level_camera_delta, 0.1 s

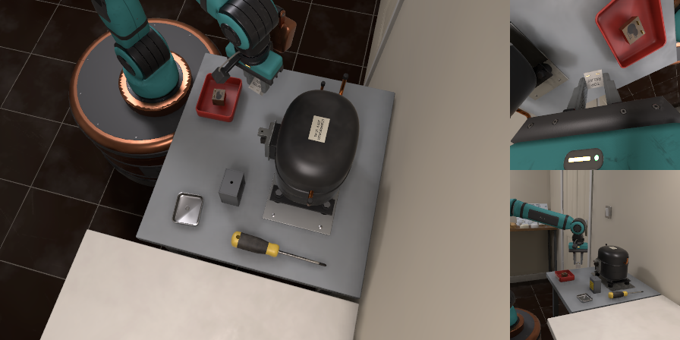R -13 782 518, 6 100 7, -82 1 58, 29. Camera 864, -2 93 37, 100 3 0

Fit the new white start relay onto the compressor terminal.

R489499463528543471471
